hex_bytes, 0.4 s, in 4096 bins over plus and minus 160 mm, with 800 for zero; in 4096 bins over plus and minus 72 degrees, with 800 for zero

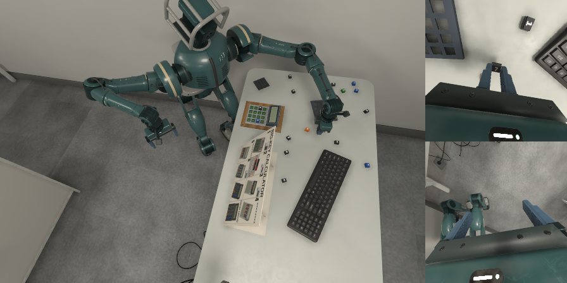R -345 948 515, 0 100 0, -87 0 -49, 110. L 426 1088 595, 0 100 -1, -17 -1 -99, 19. Base. Camera 1134, -11 88 46, 99 12 0

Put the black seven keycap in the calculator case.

8008008008008008000004AC67C54F8027F7827DA2800800800
